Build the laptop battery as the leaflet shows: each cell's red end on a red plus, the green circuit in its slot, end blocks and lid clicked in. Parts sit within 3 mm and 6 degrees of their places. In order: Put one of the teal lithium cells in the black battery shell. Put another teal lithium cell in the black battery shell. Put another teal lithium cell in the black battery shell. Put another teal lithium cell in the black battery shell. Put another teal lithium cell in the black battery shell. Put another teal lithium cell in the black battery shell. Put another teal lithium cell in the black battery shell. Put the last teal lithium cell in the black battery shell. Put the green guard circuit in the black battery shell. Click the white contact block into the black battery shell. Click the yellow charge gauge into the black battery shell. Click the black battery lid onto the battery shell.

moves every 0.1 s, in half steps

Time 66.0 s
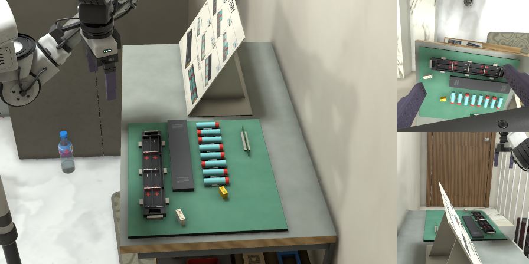C539 R452700536500600500456500590110e456682617

R500500500500500500472
R504504505500498500500
R509512512500494500500
R530532533502482501500
R556556556504468500500
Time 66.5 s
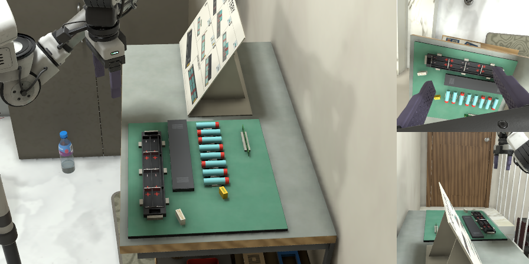C539 R456704540500600501448499585082e455684620

R577576579504458500500
R588588592505452498500
R593594597505448498500
R593594597506448497500
R593594597506448497500
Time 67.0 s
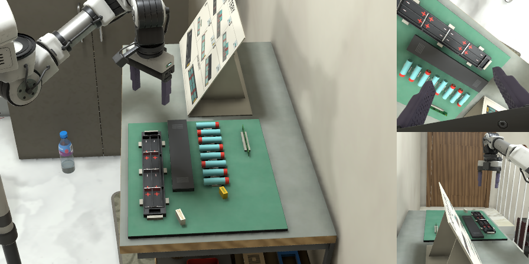C539 R479727563500600505417497555082e450697640

R594594598506448497500e464522549
R594594598506446497500e461500538
R594592598507448495500
R594592595507448495500
R591596592506450494500
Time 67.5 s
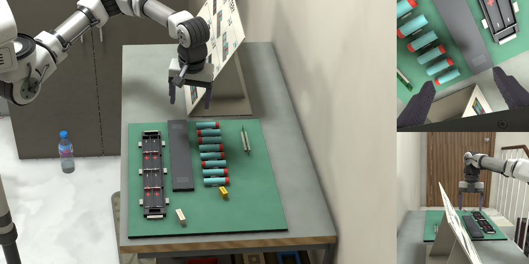C539 R501749586498600510401497516082e444703649

R575590576506460494500
R552582551506472494500
R528562527503484495500
R513538509
R504516502
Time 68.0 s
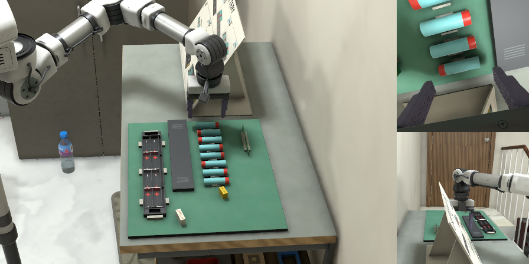C539 R513768598499599512400500493082e445711651

R501504498
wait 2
R500500500
R504508497500498500500
R505518496502494501500
R505522496
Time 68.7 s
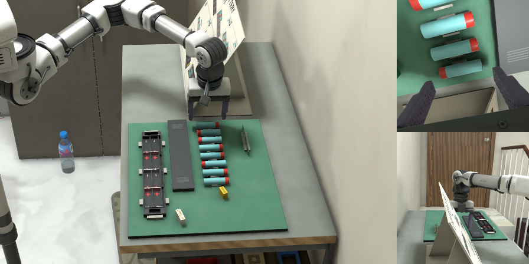C539 R513769597499599512400500492082e446712650

R501522498
R500516500
R500510500498500499476
hold
R500502500
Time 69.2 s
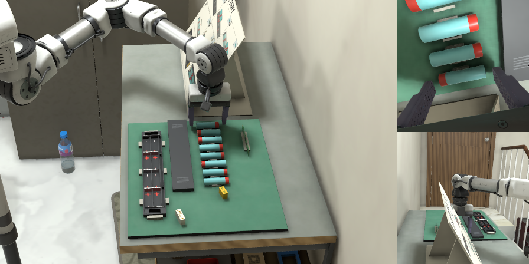C539 R514773597499599512400500490082e447714650

hold
hold
hold
R500498500
R500490500
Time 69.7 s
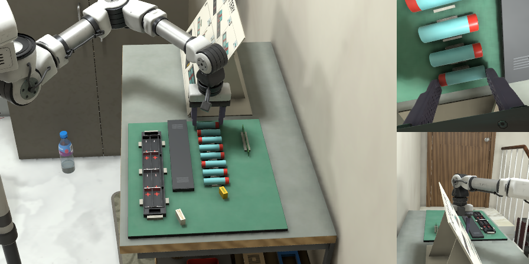C539 R514773597499599512400500490064e447714650

R500478500
R500464500
R496454498499504502500
R486464492498516504500
R470480484495534504500
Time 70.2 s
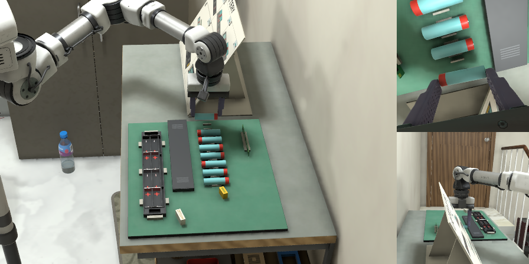C539 R512765596498599511400499498064e446710650

R448496469491558504500
R427500458488578505500
R417500452488590505500
R413498450488594505500
R413500450486594504500
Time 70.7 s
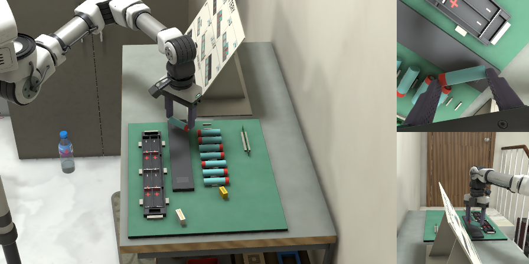C539 R495765586500600503419498559064e439714656

R413500450486594501500
R415500451488592498500e490546515
R420502454489586496500e494546511
R441508465492564498500
R461512479494542499500
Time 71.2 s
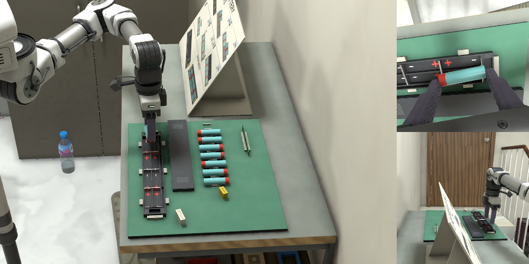C539 R474766574501600493485507599064e436724660

R481512489496520498500
R493508496
R500504500500500500500
hold
hold
hold
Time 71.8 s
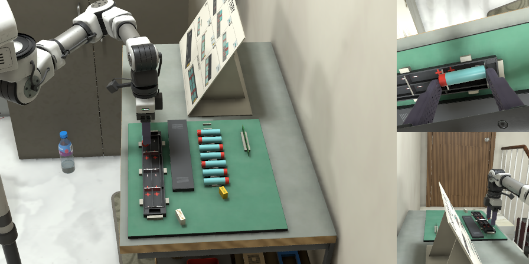C539 R472767574501600491490509599064e436726661

R503508499
R505514498
R504516497
R503512499
R501508503
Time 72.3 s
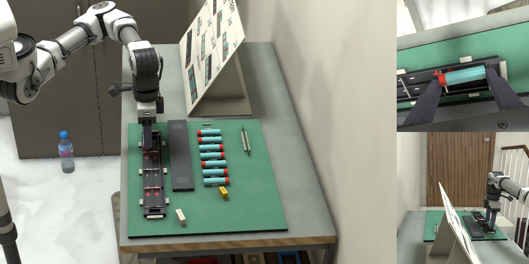C539 R473770573501600492490509599064e436728660

R500504504
R499506502504500500500
R500508500511500501500
R499512497512500502500
R500512500511500501510
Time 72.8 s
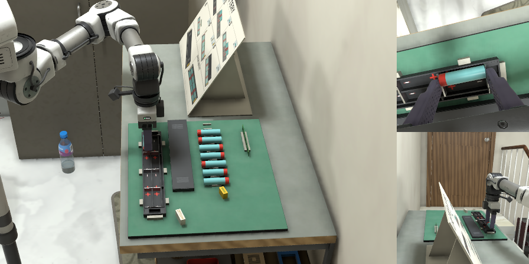C539 R473772573500600498490502600064e439726659

R500508500507500499508
hold
hold
R500500500
hold
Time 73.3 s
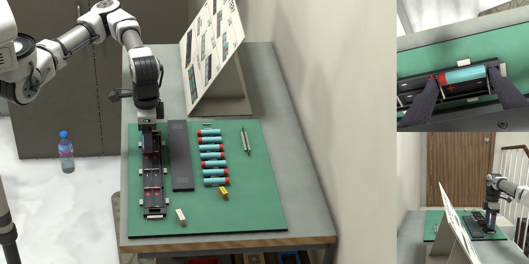C539 R473773574501600500490500600072e440725658

hold
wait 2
R500492500
R500480500499500502510
R502470501499498502500
R508468502502492501500
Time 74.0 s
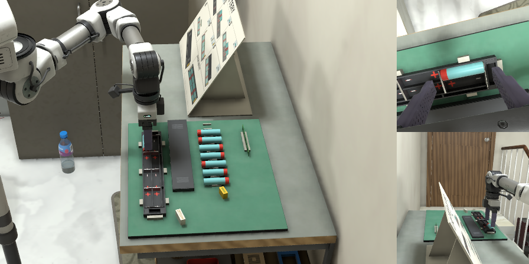C539 R473770574500600500490500599080e440723658

R528476511503470499500
R551490519500444500500
R576500528500416500500
R593502535500398500500
R602500538500388500500
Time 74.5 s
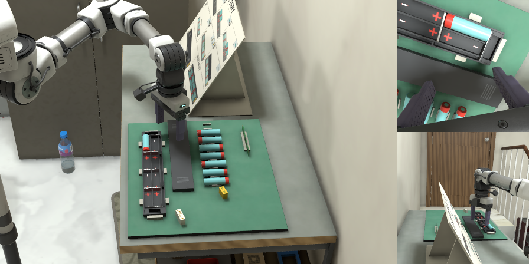C539 R490767580499600500431499572082e441718656

R604500539501386498500
R602500538501388498500
R594502536501396498500
R571506528501422498500
R546510516501450498500
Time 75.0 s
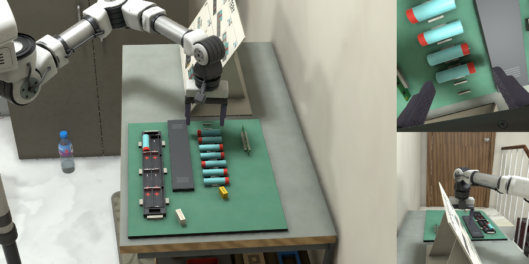C539 R513767588499600500400499495082e447714651

R523510508501476498500
R508508502501490498500
hold
hold
hold
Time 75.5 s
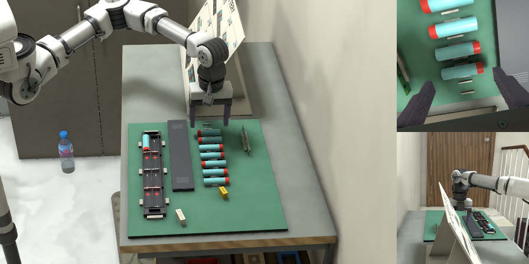C539 R515769588500600500401500488082e448714650

R501518498500504500500
R499532497500506500500
R499530497
R500516500500502500476
hold
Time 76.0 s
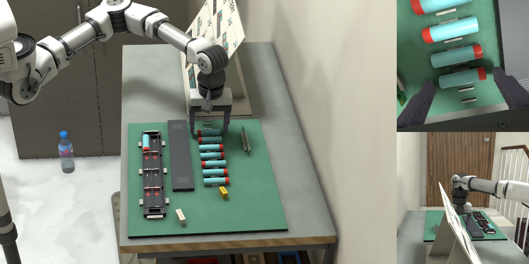C539 R515774588500600500400500491082e448717650

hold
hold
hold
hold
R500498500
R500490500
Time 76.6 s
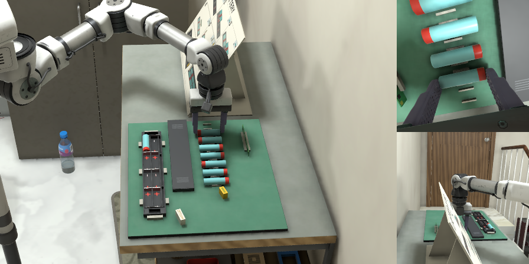C539 R515774588500600500400500491064e448717650

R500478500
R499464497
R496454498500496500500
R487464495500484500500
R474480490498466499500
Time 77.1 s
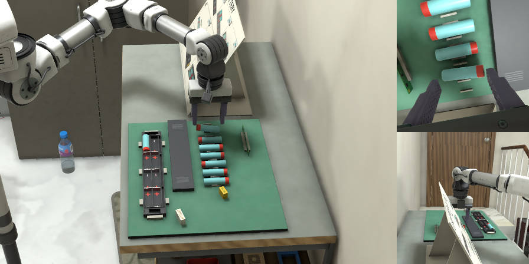C539 R514765588500600500401500486065e447713650

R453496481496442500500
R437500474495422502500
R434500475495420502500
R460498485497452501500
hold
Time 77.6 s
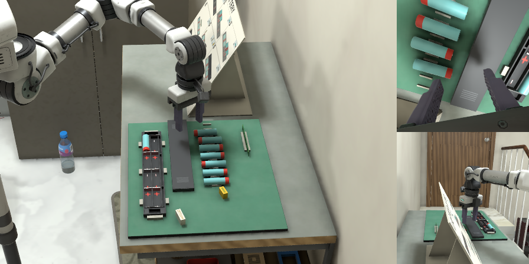C539 R500765583501600497423499437058e441708654

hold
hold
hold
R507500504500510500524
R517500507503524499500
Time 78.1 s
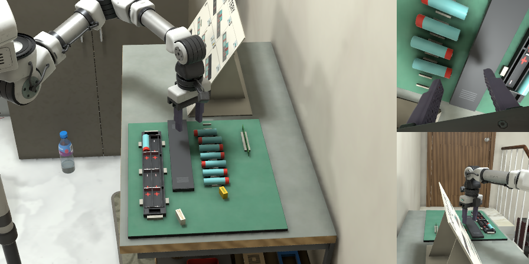C539 R501765583500600497421498438058e441708653

R534502517503550499500
R549504523504570500500
R548512524504566500500
R536516518503550499500
R519516511503528499500
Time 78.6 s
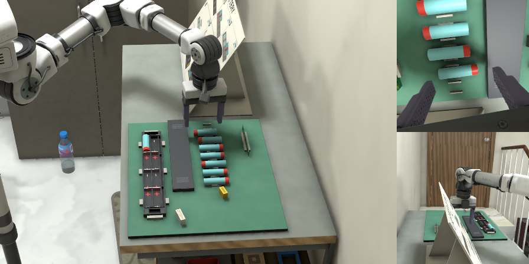C539 R510766587500600500402500479082e446713651

R507512504
hold
R500502500
hold
hold
R501518498
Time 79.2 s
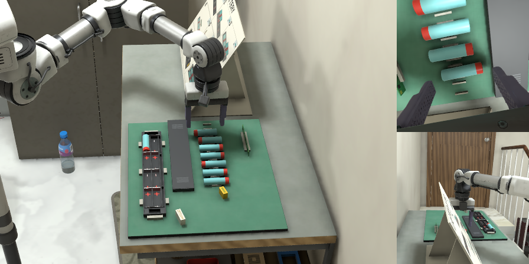C539 R512768588500600501401500487082e446714651

R501534498
R500532500
R500516500498500499476
hold
R500502500
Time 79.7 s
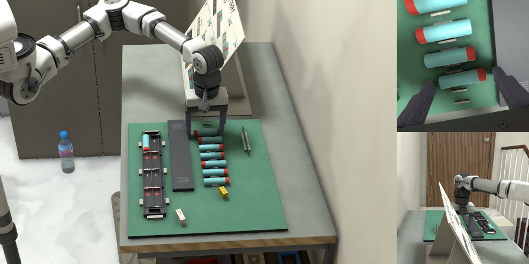C539 R512774588500600500401500486082e446716651

hold
hold
hold
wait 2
R500498500
R500490500
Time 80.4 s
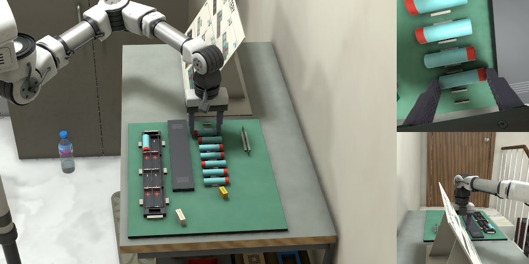C539 R512774588500600500401500486064e446716651

R500478500
R498462499
R496454498500498500500
R487464495499484502500
R475482491499468502500
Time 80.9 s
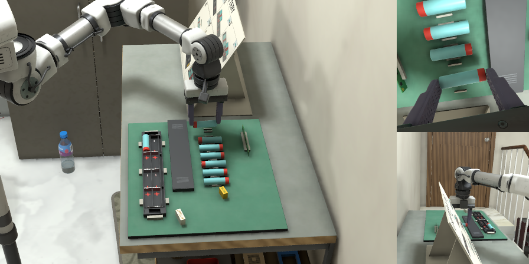C539 R511765587500600500402500482064e445712651

R455496482497444501500
R441498474496424500500
R431498471495412502500
R430498470494408503500
R428500469494408503500
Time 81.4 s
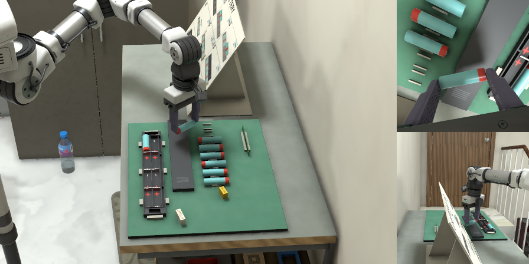C539 R496765581500600496433497426064e438706654

R428500469494408503500
R430500470494410506500e477494512
R435500473494416506500e484508512
R452506480495436504500
R468512487498458504500
